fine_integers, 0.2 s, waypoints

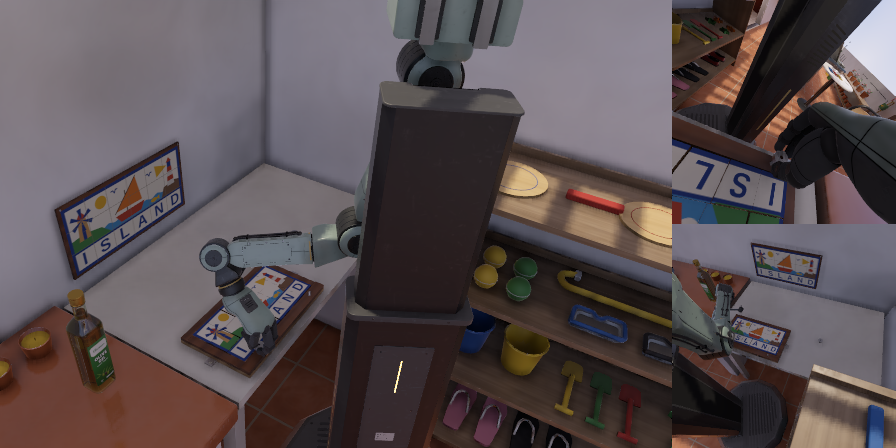R -10 328 66, 0 0 -100, -65 -76 0, 17, tips 20 39 149, 31 74 150, 8 75 149, -14 51 67. Base. Camera -954 224 1145, 81 -6 -59, -1 -100 8
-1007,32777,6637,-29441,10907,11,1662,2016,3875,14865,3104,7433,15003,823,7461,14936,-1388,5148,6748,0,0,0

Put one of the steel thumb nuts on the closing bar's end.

-1007,32790,6127,-29429,10893,10,143,2225,5289,14459,3018,6705,14792,804,6795,14668,-1384,5084,6739,8,-1,2
